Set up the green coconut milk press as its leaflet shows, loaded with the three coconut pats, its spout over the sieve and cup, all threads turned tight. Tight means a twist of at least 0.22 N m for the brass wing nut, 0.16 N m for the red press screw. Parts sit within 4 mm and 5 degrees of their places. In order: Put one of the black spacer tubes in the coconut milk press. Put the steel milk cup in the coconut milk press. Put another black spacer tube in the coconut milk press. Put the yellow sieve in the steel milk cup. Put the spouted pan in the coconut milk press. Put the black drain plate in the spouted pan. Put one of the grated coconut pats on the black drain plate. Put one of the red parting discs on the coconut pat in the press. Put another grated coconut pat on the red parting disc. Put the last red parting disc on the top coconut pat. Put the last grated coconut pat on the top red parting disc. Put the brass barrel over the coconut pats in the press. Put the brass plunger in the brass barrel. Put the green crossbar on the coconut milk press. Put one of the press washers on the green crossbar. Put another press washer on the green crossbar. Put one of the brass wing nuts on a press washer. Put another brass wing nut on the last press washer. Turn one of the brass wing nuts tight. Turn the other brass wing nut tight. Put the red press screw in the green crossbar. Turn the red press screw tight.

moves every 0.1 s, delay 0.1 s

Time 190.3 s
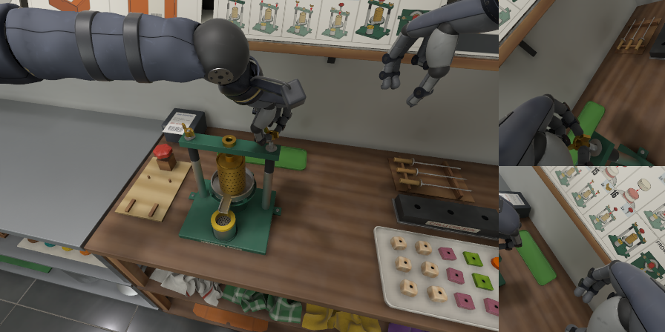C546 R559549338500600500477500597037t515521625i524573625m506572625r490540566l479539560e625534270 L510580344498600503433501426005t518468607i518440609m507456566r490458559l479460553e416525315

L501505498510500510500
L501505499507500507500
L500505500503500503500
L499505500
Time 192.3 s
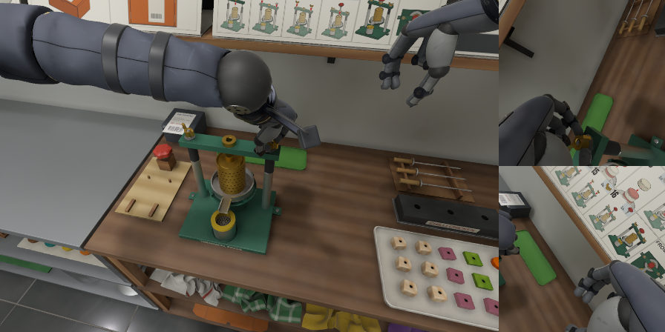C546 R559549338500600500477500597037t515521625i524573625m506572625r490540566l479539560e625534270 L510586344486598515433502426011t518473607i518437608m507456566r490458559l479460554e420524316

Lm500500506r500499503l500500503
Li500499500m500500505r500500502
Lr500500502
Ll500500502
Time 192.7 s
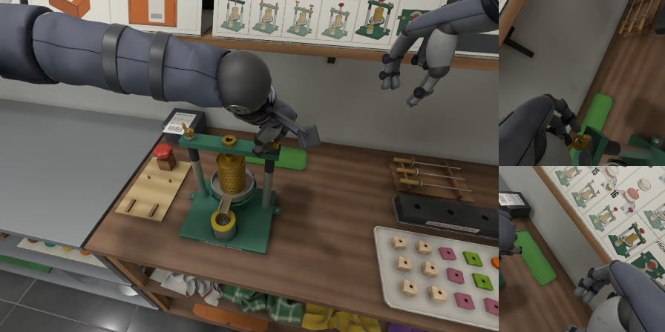C546 R559549338500600500477500597037t515521625i524573625m506572625r490540566l479539560e625534270 L510586344486598515433502426015t517474606i517432608m507456573r490458563l478460557e420524316

Lm500500501r500500502
hold
Lr500501501l500501501
hold
L500495500r500501501
L500488500l501500500
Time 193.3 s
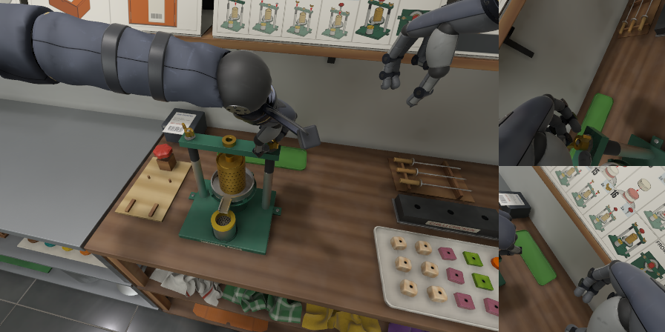C546 R559549338500600500477500597037t515521625i524573625m506572625r490540566l479539560e625534270 L510585344486598515433502426015t517474606i517432608m507456574r490459565l478461559e420524316

L500482500r500501501
L500478500e499487494
L500479499
L500483499
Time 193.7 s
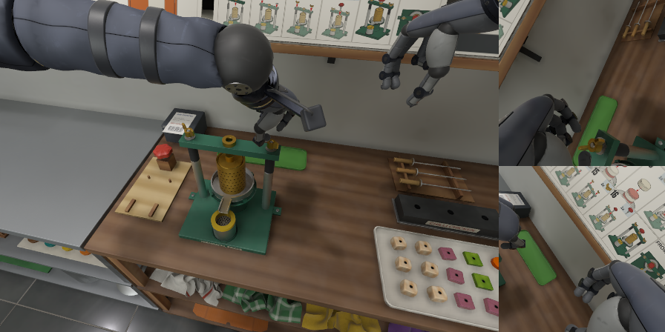C546 R559549338500600500477500597037t515521625i524573625m506572625r490540566l479539560e625534270 L510576344486598515433502426015t517474606i517432608m507456574r490460566l479461559e420519314

L500489500
hold
hold
hold
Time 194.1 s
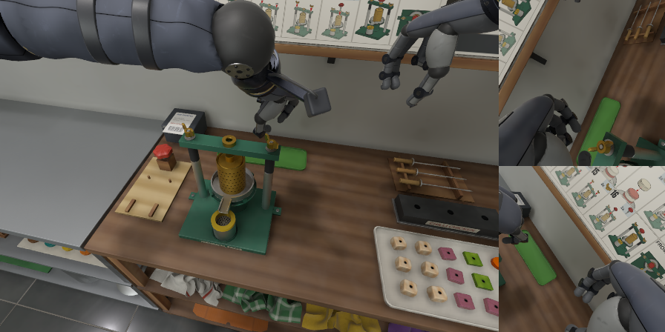C546 R559549338500600500477500597037t515521625i524573625m506572625r490540566l479539560e625534270 L510574344486598515433502426015t517474606i517432608m507456574r490460566l479461559e420518313

Lt504498501i499497502m500500501
Lt525486503i499479508m499501515r500501505l500500501
Lt543467496i501452506m497471545r498491535l499500516
Lt544451482i507439493m497419544r493448554l493480540
Lt523443470i510449481m499399513r492404530l483437537
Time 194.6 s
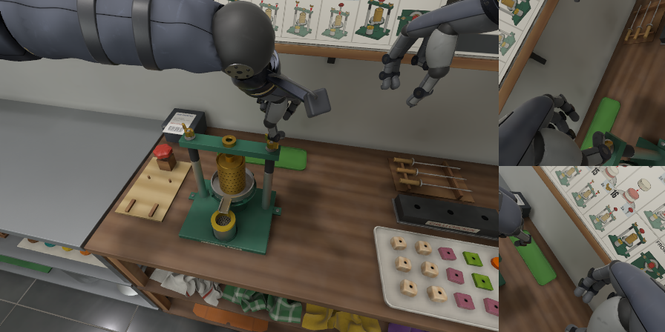C546 R559549338500600500477500597037t515521625i524573625m506572625r490540566l479539560e625534270 L510574344486598515433502426024t560445604i518385615m504427621r488450604l478460579e420518313

Lt497451468i508476486m501424486r495412500l480423511
Lt487470479i504491492m501468482r499451482l487443490
Lt492489492i500501502m500493494r501487491l497478488
Lt498506506i494522518m499520512r500506504l500497497
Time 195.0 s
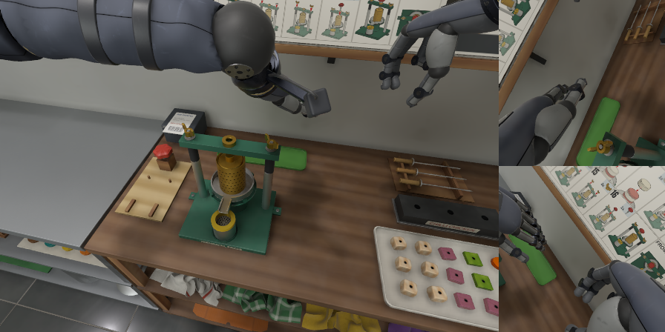C546 R559549338500600500477500597037t515521625i524573625m506572625r490540566l479539560e625534270 L510574344486598515433502426026t559397573i526359600m504352608r483363605l460383592e420518313

Lt494522514i491554528m499567515r502546516l503520511
Lt483535514i492580521m501596483r505586495l511560506
Lt471544503i497565507m503577457r507583458l516573478
Lt472537494i501538498m502535457r505548451l512552458
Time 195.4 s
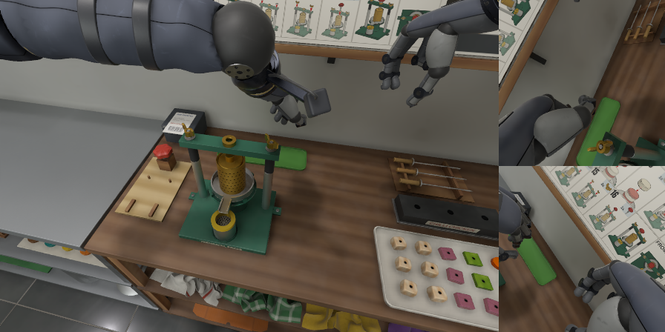C546 R559549338500600500477500597037t515521625i524573625m506572625r490540566l479539560e625534270 L510574344486598515433502426000t542430588i516436628m505449599r488448601l469444597e420518313

Lt480525495i501511498l508518467
Lt490509496m500502493l503502488
Lt496503498i500502499m500500495r500500494l501500495
L493498500501497498500t497502498i500506498r500499495
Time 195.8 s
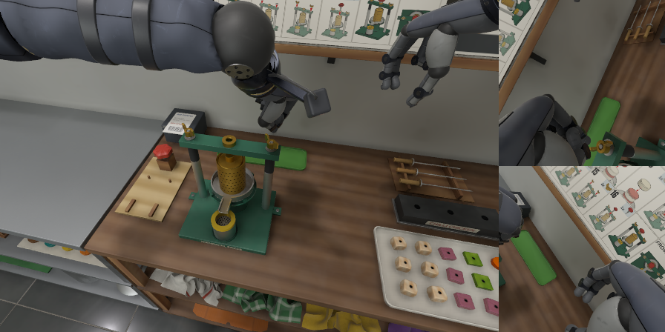C546 R559549338500600500477500597037t515521625i524573625m506572625r490540566l479539560e625534270 L510574344486598515433502426000t523454582i517447626m506457576r490461570l477462563e420518313

L481496501502491495500
L470493503502487493500i501504499
L462491504502485493500i500501500
L459491504503484493500e466501483
